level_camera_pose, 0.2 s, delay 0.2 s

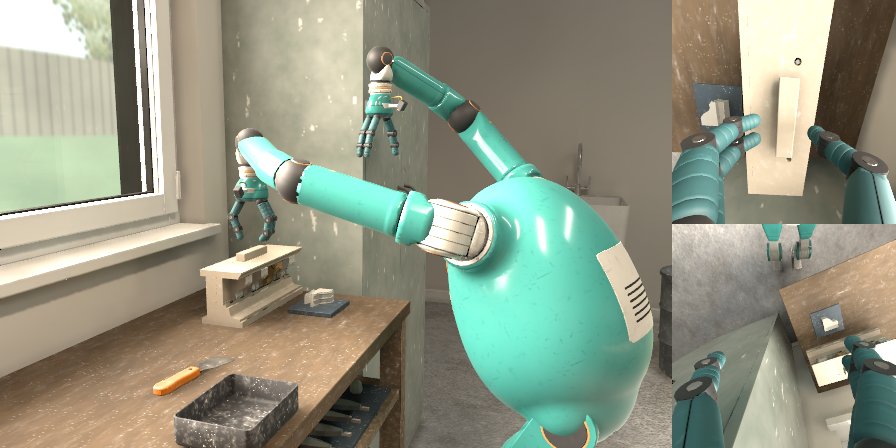R 116 49 1616, 0 100 0, -63 0 -78, 126, tips 0 -75 146, 12 74 147, -12 74 147. L -215 259 1523, 0 100 -1, -94 0 35, 51, tips 0 35 146, 12 -34 147, -12 -34 147. Base. Camera 448, 0 15 99, 100 0 0
R529512654500600500437500422126t500500500i500500500m500500500 L446565631500600499406500535051t500500500i500500500m500500500 B500500500

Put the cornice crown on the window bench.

L446566631500600499406500535041t500494500i500505500m500505500
